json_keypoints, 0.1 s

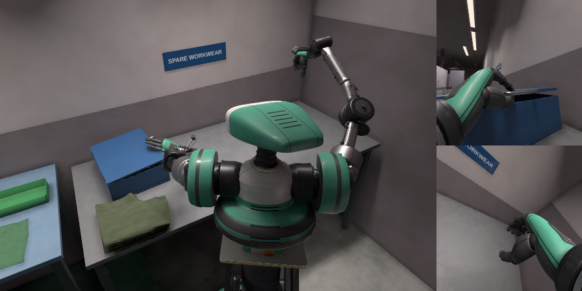R 675 -170 536, 25 4 -97, 92 30 25, 52, tips 15 13 124, 21 80 125, 4 81 125, -13 81 122, -27 83 109. L 598 574 146, 38 87 -31, 37 -45 -81, 28, tips 17 -45 121, 21 -56 126, 4 -120 123, -14 -118 118, -31 -110 98. Base. Camera -696 46 1003, 83 12 -55, 11 -99 -4
{"right": {"points": [644.2, -175.1, 652.2, 641.2, -180.7, 527.0, 707.8, -158.8, 545.4], "thumb": [14.6, 13.1, 124.1], "index": [21.1, 80.4, 125.5], "middle": [3.9, 80.7, 124.9], "ring": [-12.7, 80.8, 121.9], "little": [-27.4, 82.6, 109.1]}, "left": {"points": [552.5, 469.6, 183.2, 607.0, 563.3, 126.5, 589.2, 585.0, 165.5], "thumb": [17.4, -44.9, 121.0], "index": [21.2, -55.9, 125.9], "middle": [4.2, -120.0, 123.0], "ring": [-13.6, -118.0, 117.7], "little": [-31.1, -110.1, 98.3]}, "base": [0.0, 0.0, 0.000]}

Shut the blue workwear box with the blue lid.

{"right": {"points": [643.9, -175.8, 652.0, 641.1, -181.3, 526.9, 707.5, -159.5, 545.2], "thumb": [14.8, 13.6, 124.8], "middle": [3.8, 80.7, 124.9], "ring": [-12.1, 80.0, 122.1], "little": [-27.4, 82.7, 109.1]}, "left": {"points": [553.2, 469.4, 182.9, 604.9, 566.5, 132.1, 592.7, 581.4, 158.9], "thumb": [18.8, -49.5, 119.1], "index": [21.3, -53.7, 125.2], "ring": [-13.6, -117.9, 117.7], "little": [-31.0, -110.2, 98.2]}, "base": [0.0, -0.1, -0.001]}
